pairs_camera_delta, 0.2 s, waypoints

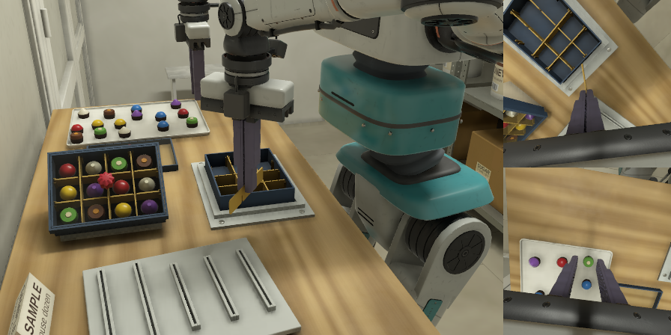R -125 -179 1228, 0 89 45, 24 44 -87, 37. L -7 23 817, 0 90 44, 91 18 -36, 1. Base. Camera 475, 0 -90 -45

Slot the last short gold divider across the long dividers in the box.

R: position x=+0 y=+0 z=+0 | L: position x=-2 y=-14 z=+29 rotation rx=+0.0 ry=+8.1 rz=+4.0 grip=-1 | base forward=+0 left=+0 turn_left=+0.0
